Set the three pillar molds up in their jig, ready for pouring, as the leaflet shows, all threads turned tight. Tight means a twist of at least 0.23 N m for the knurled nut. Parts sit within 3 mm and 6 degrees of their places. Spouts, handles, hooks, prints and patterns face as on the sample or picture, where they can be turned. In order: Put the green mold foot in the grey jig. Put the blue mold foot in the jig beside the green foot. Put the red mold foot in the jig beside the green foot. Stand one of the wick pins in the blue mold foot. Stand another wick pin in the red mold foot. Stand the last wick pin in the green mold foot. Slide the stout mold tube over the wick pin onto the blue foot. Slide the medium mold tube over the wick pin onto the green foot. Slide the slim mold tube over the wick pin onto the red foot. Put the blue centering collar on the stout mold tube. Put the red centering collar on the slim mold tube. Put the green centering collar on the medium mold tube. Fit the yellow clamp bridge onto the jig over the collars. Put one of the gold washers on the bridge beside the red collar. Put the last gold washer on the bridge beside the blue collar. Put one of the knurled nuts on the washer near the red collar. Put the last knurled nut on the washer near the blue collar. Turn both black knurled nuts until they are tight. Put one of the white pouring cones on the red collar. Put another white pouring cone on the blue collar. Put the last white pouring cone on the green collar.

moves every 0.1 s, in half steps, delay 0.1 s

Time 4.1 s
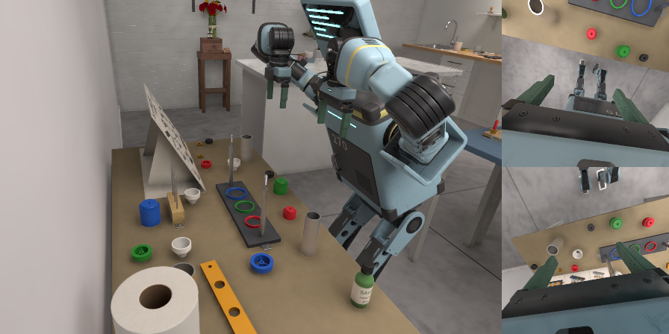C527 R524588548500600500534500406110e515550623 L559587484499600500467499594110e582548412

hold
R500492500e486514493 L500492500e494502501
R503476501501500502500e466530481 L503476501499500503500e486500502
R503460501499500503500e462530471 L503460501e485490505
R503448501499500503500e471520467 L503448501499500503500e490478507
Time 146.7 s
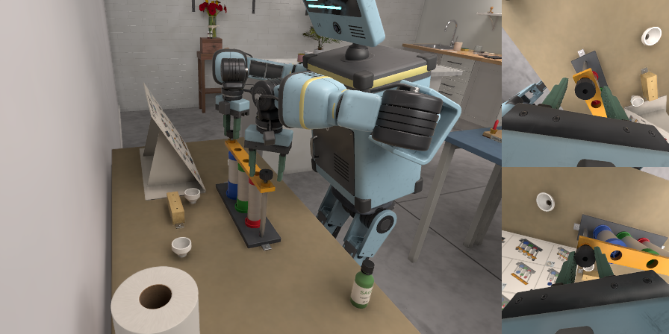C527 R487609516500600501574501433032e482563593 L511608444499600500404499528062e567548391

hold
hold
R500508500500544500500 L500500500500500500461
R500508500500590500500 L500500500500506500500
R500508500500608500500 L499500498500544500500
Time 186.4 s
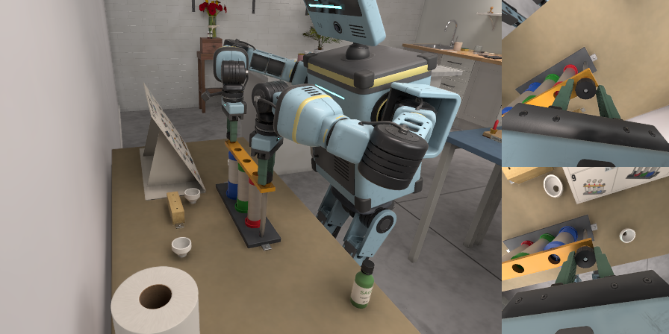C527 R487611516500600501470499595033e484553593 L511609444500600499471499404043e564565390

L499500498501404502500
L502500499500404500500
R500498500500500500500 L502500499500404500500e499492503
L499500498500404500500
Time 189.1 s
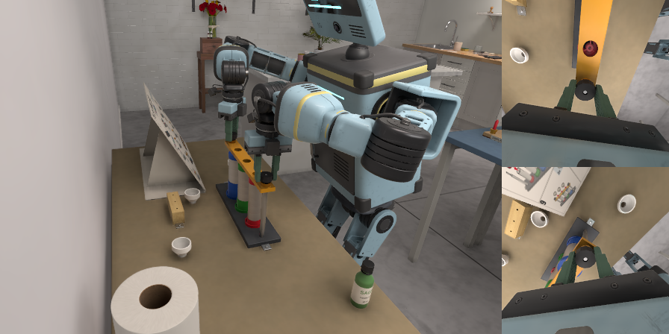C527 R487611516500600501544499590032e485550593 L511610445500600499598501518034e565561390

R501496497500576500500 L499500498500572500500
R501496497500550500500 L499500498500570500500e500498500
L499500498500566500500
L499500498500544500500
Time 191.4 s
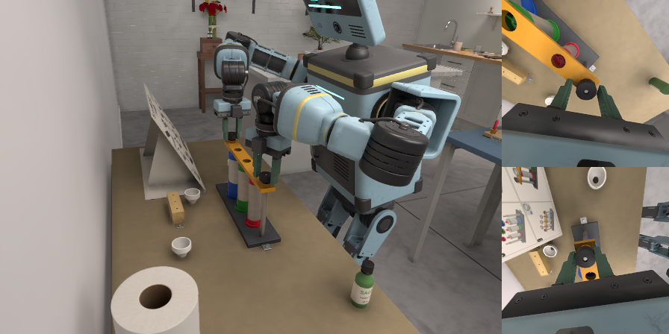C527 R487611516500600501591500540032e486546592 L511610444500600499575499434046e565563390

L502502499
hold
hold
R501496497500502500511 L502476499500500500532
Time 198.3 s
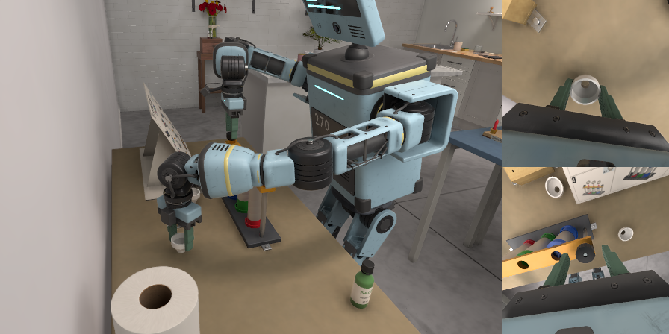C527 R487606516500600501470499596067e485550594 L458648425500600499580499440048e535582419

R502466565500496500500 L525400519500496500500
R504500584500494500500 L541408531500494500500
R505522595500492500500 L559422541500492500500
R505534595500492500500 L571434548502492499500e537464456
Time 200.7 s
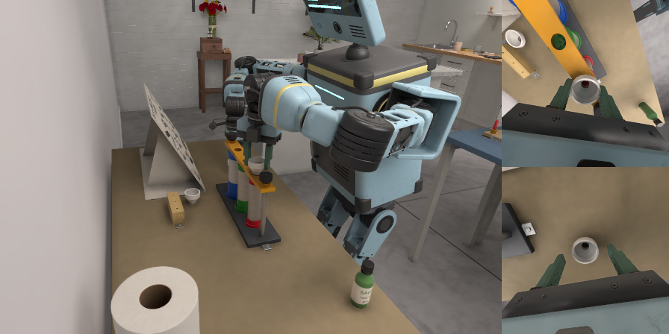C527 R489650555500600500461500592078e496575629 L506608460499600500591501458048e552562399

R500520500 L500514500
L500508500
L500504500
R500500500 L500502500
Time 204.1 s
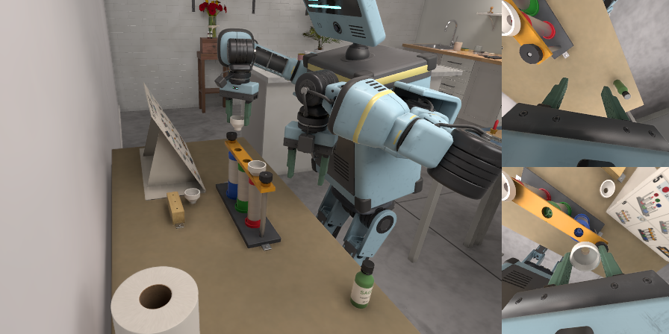C527 R493596505500600500407500537049e485546582 L534599426500600500591500458063e592562380

R499546489498486501500
R499526498
hold
hold
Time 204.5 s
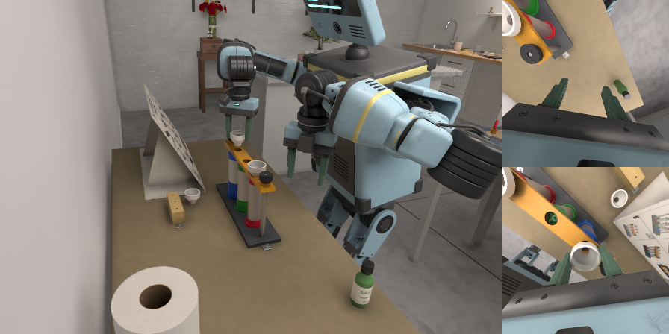C527 R493605501500600499403500526049e484551578 L534599426500600500591500458063e592562380

hold
hold
R500514500
R500524500
R500524500
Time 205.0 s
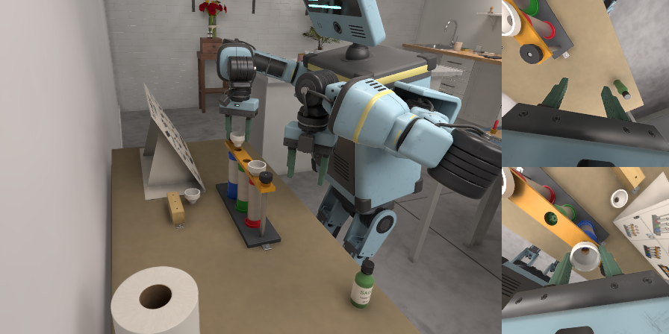C527 R493606501500600499403500526049e484551578 L534599426500600500591500458063e592562380

R500518500
R500516500
R500514500
R500508500
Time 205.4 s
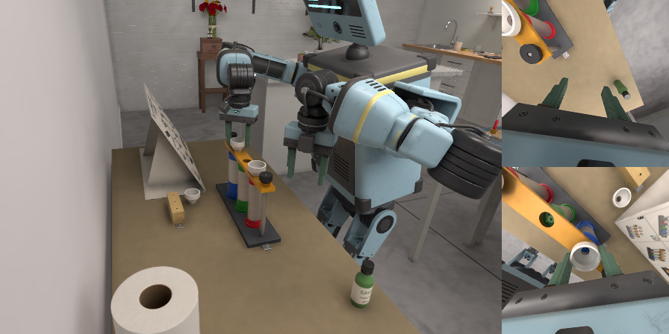C527 R493611501500600499403500526049e483554578 L534599426500600500591500458063e592562380

hold
hold
R500502500500500500513
hold
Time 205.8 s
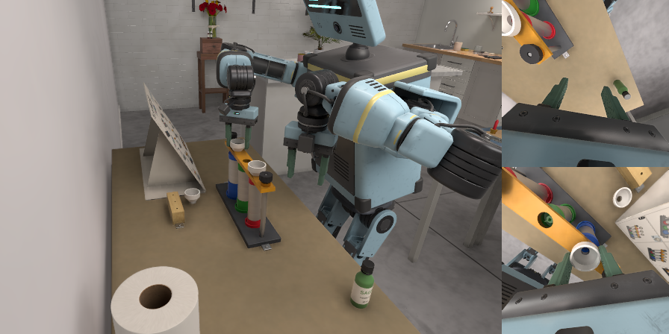C527 R493612501500600499403500526049e483554578 L534599426500600500591500458063e592562380

hold
hold
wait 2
R500476500
R500452500
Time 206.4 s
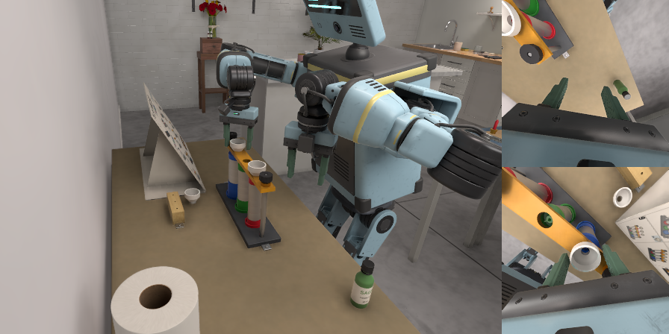C527 R493612501500600499403500526062e483554578 L534599426500600500591500458063e592562380

R497434499502500499500
R490430498505500497500
R473450495506500499500
R457478489506502499500
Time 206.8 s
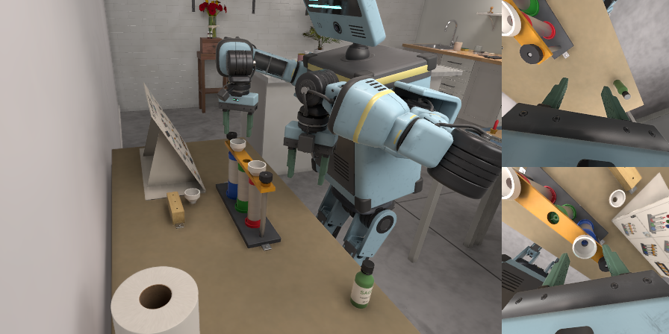C527 R492599500500600501403500526062e484548577 L534599426500600500591500458063e592562380

R440498486507502497500
R428506483507500497500
R415512480508500498500
R407520477508500498500
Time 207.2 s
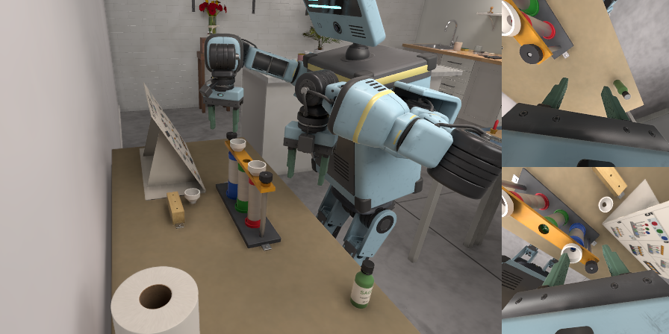C527 R480597497502600506404501527062e485549571 L534599426500600500591500458063e592562380

R410536478508502498500
R420554480509502500500
R443574487511500499500
R466590494510500498500
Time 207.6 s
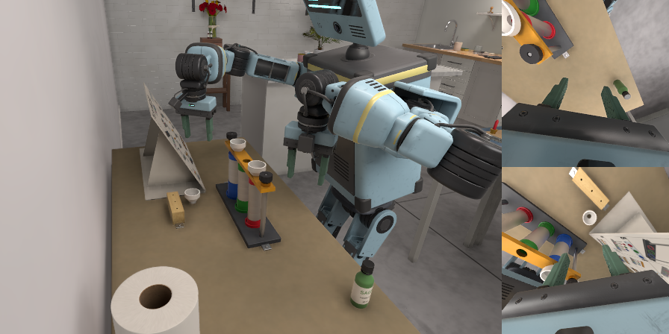C527 R461604492504599513404500528062e486554558 L534599426500600499591500458063e592562380

R486598498508502498500
R496592500506502499500
R501572502506500499500
R501548502
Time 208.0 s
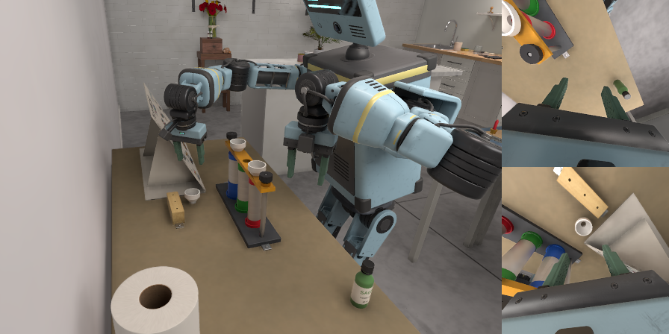C527 R457624492506598520404500529062e487565551 L534599426500600500591500458063e592562380

R500524500
R500508500
hold
hold
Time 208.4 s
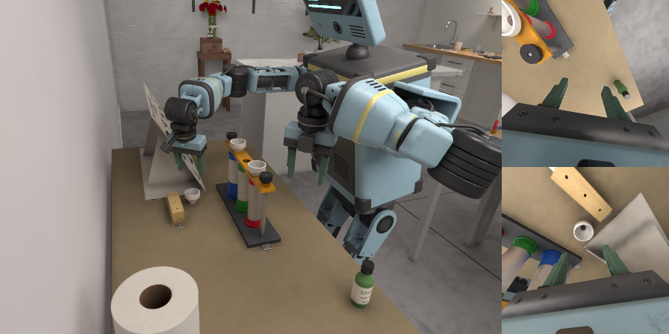C527 R457631492506598521404500528062e487569550 L534599426500600500591500458063e592562380

R500524500
R500546500
R502562499
R500564500
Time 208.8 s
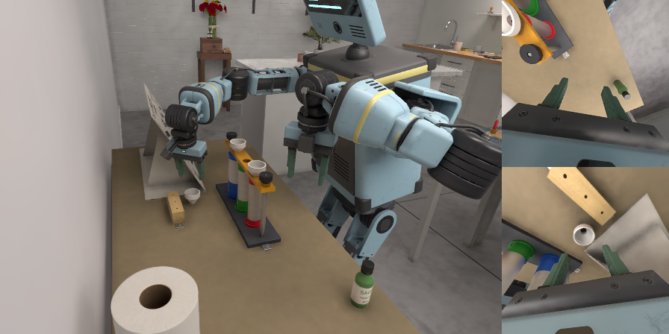C527 R457637492506598521404500528062e487572549 L534599426500600500591500458063e592562380

R500566500
R500560500501500502500
R500548500
R500534500500500500500
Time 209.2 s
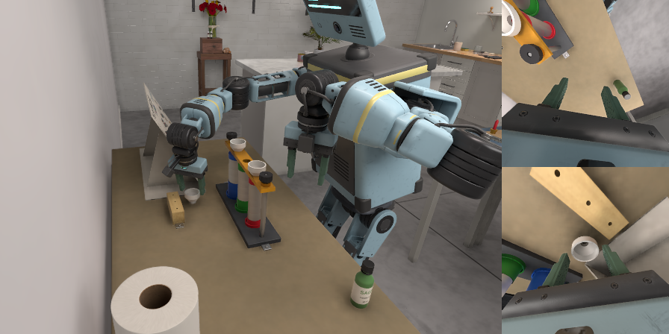C527 R457651492506597522404499528062e488579547 L534599426500600500591500458063e592562380

R500518500
hold
hold
R502498499500500500483
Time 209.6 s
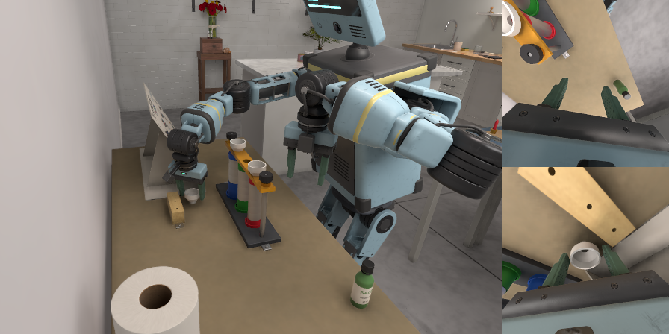C527 R457654492506597521404500528062e489582546 L534599426500600500591500458063e592562380

hold
R500500500
hold
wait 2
R500476500
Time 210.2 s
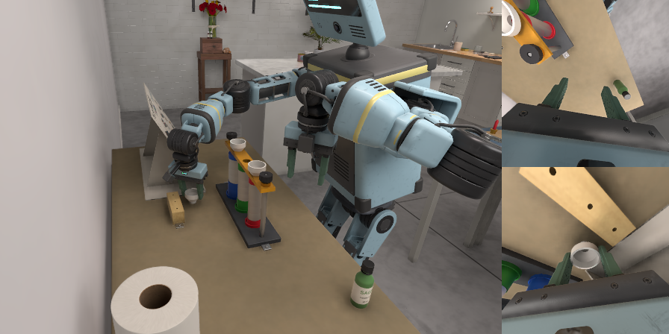C527 R457654492506597521404500528048e489582546 L534599426500600500591500458063e592562380

R500450500
R498420501e492448511
R500406500
R500396500
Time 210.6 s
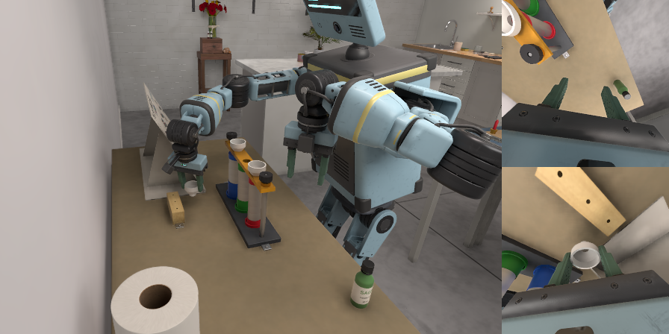C527 R457644492506598521404500528048e488576548 L534599426500600500591500458063e592562380

R506398499
R520400495500504500500
R537406489500508500500
R559422483502512499500
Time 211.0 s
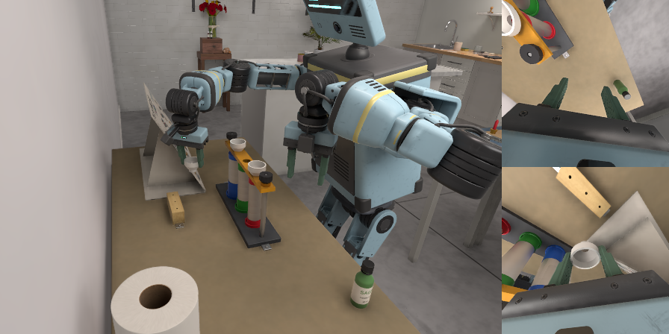C527 R459622491506598521404499530048e487563550 L534599426500600500591500458063e592562380

R578438478502516499500
R591452477500520500500
R594460475499520498500
R594464475499520498500
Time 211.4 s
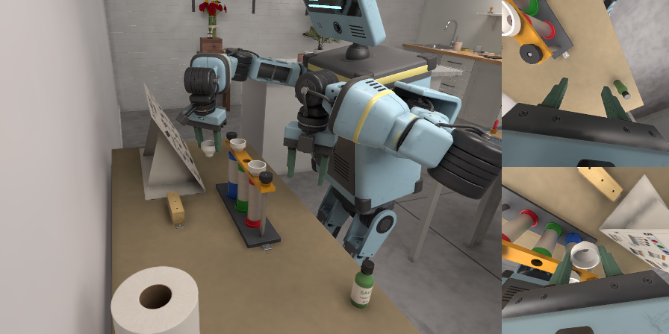C527 R474608487508598521409499541048e488555552 L534599426500600500591500458063e592562380

R592468474499518498500
R580482478502516499500
R567496482502514499500
R545516488499510498500
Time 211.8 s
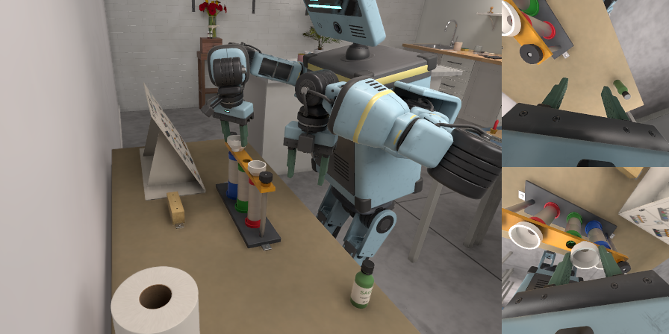C527 R494601483511598519415499553048e490551550 L534599426500600500591500458063e592562380

R523526493499506498500
R510522498
hold
R500500500
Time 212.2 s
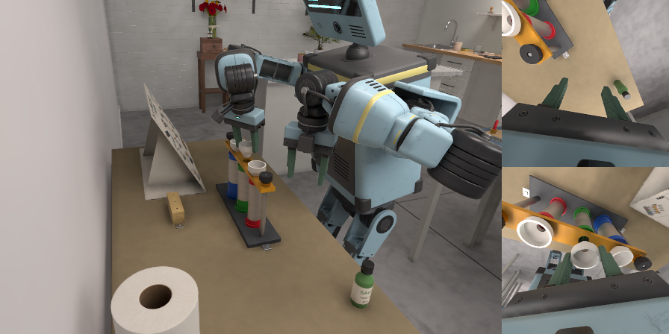C527 R501605481513597519418500557048e490552548 L534599426500600500591500458063e592562380

hold
R498502501
R498512501498500501500e499498503
R499522498
R500522500498500501500
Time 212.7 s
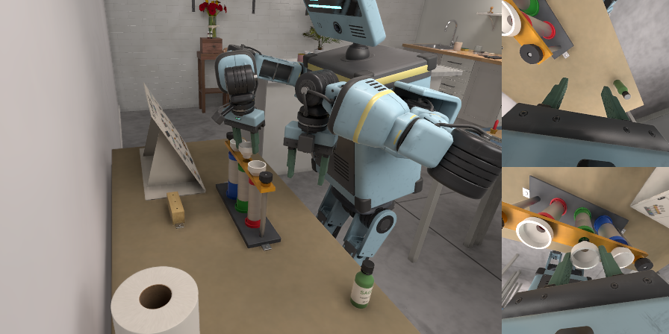C527 R501606481513598518418500557048e490552549 L534599426500600500591500458063e592562380

R500518500
R498514501
R500514500
hold
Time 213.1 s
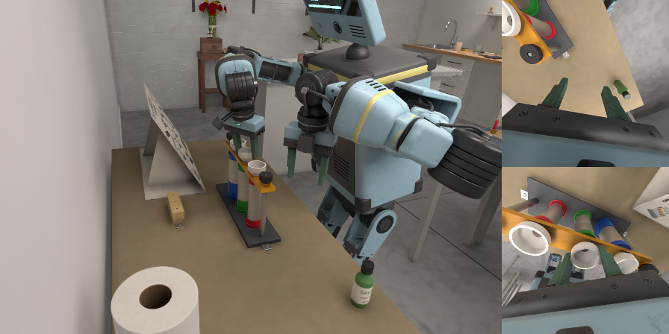C527 R501611481512598517418500557048e489554549 L534599426500600500591500458063e592562380

R500502500
hold
hold
R500502500500500500514
hold
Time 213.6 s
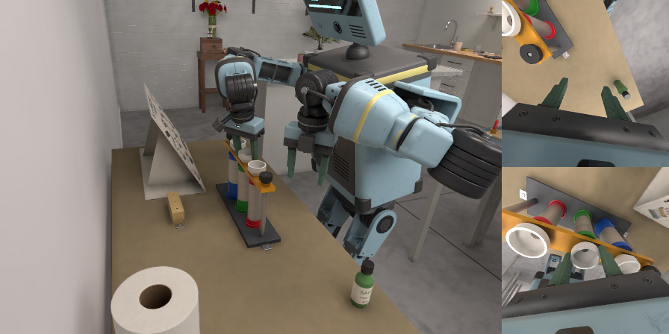C527 R501611481512598517418500557049e489554549 L534599426500600500591500458063e592562380

R500500500
hold
hold
hold
R500478500 L505490487
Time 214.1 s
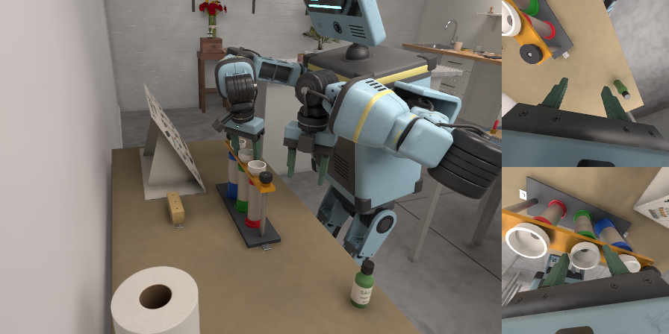C527 R501611481512598517418500557062e489554549 L534599426500600500591500458063e592562380

R497454504 L510482471
R492436515498500501500 L517490457
R481434531499500503500 L520504449
R467448551497500504500 L519510451
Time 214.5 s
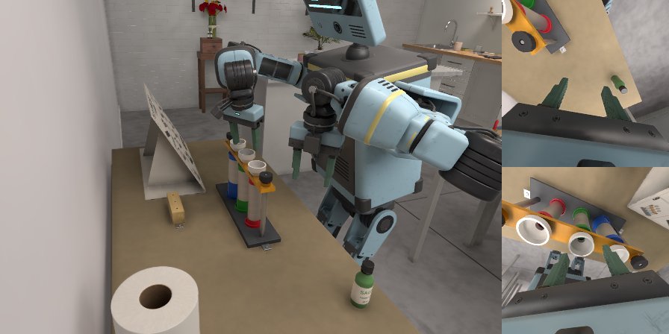C527 R499601483512598517418500557062e490550551 L537597419500600500591500458063e597563379

R455470568494500505500 L515512462
R447492580493500503500 L508508479
R446502583493500503500
R446508583494500505500
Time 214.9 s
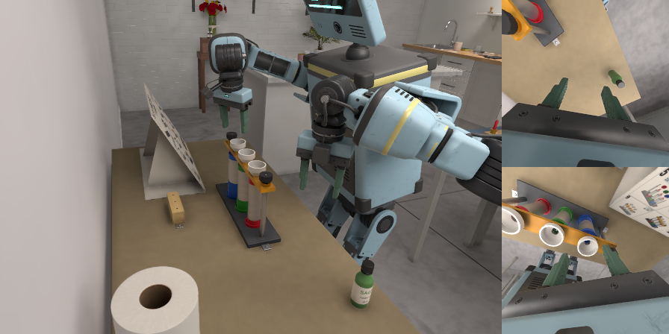C527 R489596498509599512418500557062e486547566 L540599412500600500591500458063e605565379

R446508583494500505500
R446510581495500504500
R446510581495500504500e504508584
R446508583494500505500
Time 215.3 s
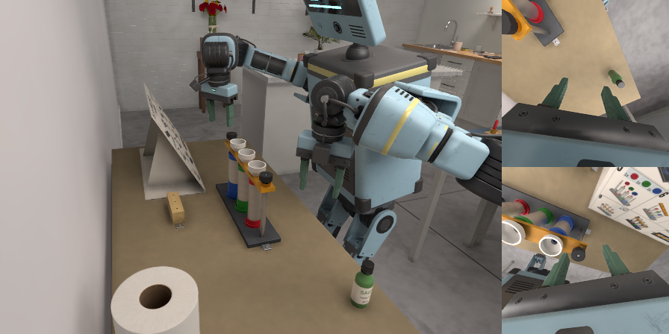C527 R475598518505600507418500557062e484550591 L540599412500600500591500458063e605565379

R448506582494500505500
R449506579494500505500
R453508573494500505500
R462506556495500504500
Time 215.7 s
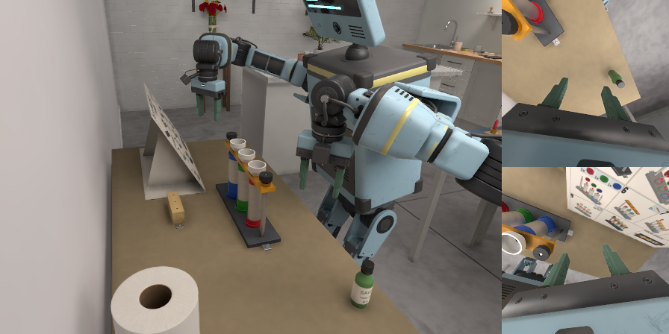C527 R464599535501600501418500557062e487554608 L540599412500600500591500458063e605565379

R476504538
R489502519
hold
R500500500
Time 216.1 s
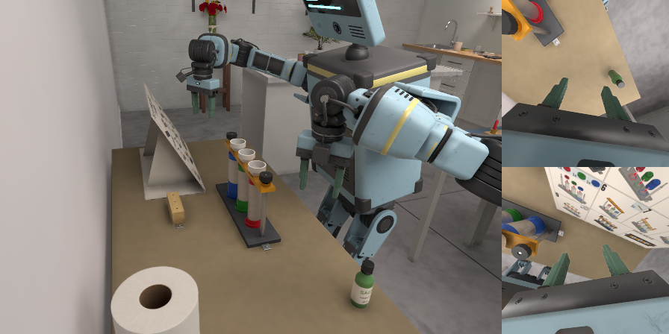C527 R460600540500600500418500557062e489555612 L540599412500600500591500458063e605565379

hold
L500500500
hold
hold
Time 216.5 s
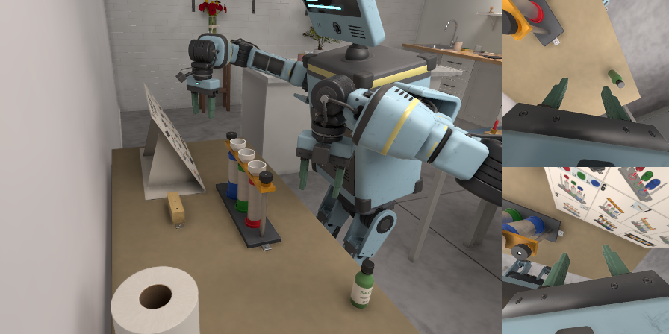C527 R460600540500600501418500557062e489555612 L540599412500600500591500458063e605565379

hold
hold
hold
hold
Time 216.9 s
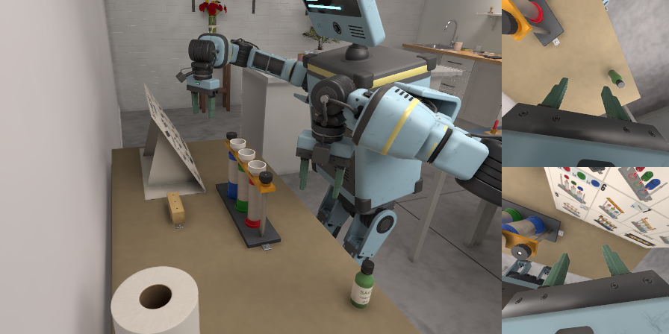C527 R460600540500600501418500557062e489555612 L540599412500600500591500458063e605565379

done
